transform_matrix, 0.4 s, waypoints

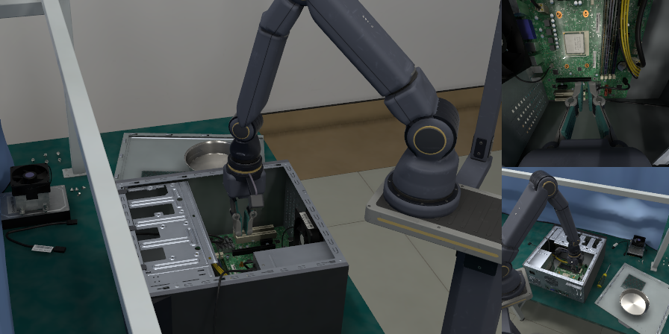R 427 63 99, 0 0 -100, 72 69 0, 7. Camera -169 1217 1068, 38 -75 -54, -88 -47 3
matrix: -0.690 0.724 0.003 0.427 0.724 0.690 0.002 0.063 0.000 0.003 -1.000 0.099; gripper: 0.007

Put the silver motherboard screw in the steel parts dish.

matrix: -0.636 0.772 0.006 0.435 0.772 0.635 0.028 0.054 0.017 0.022 -1.000 0.207; gripper: 0.000
